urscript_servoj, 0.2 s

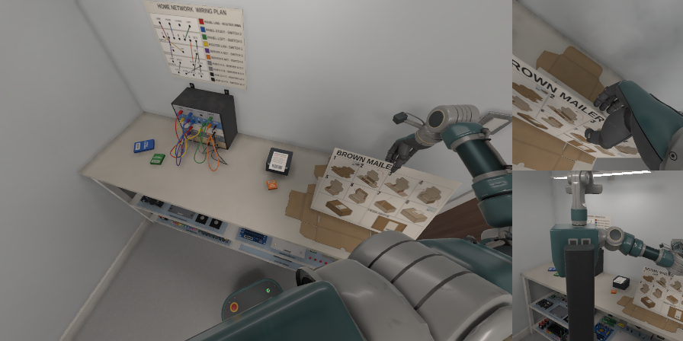R joints -36 66 47 82 65 -83 19, 299 -635 267, -30 30 -91, 65 -63 -42, 44, tips 15 17 124, 21 76 125, 4 76 125, -12 77 122, -28 79 109. Torso joints 882. Base. Camera 118 -35 793, 53 -21 -82, -37 -93 0
servoj([-0.6290, 1.1440, 0.8128, 1.4395, 1.1426, -1.4561, 0.3374])
rq_move(139)
set_thumb([0.015, 0.017, 0.124])
set_index([0.021, 0.076, 0.125])
set_middle([0.004, 0.076, 0.125])
set_ring([-0.012, 0.077, 0.122])
set_little([-0.028, 0.079, 0.109])
set_torso([0.882])
set_base([0.000, 0.000, 0.0000])

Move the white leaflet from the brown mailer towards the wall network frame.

servoj([-0.6341, 1.1120, 0.7911, 1.4567, 1.1247, -1.4279, 0.3437])
set_middle([0.004, 0.075, 0.126])
set_base([0.000, 0.000, -0.0002])
